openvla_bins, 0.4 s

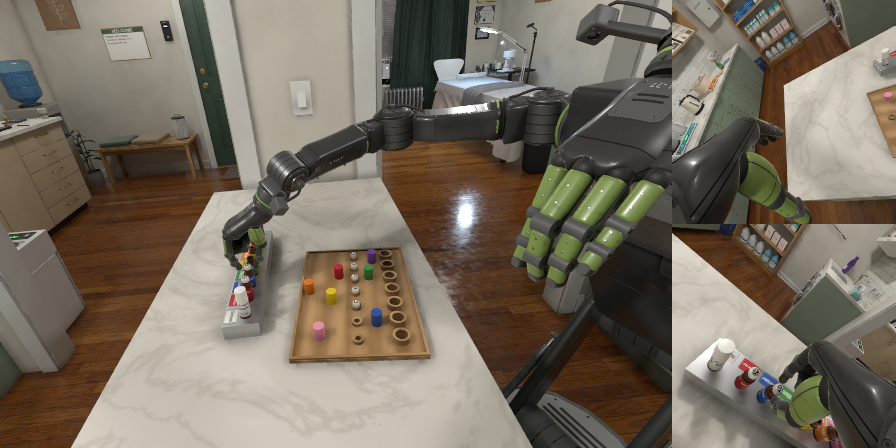R -191 85 750, 2 88 47, -99 8 -11, 11, tips 15 28 124, 15 65 126, 7 43 68, -10 42 61, -22 41 56. L 216 15 314, 7 88 48, 91 -25 33, 96, tips 15 12 123, 21 -106 124, 4 -106 125, -13 -107 122, -28 -104 102. Base. Camera 511, -6 -88 -48

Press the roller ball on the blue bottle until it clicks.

127 118 122 128 129 126 29 128 128 128 128 128 128 128 127 130 129 127 130 129 128 129 128 128 128 128 128 128 255 128 128 128 128 128 128 128 128 128 128 128 128 128 128 128 128 128 128
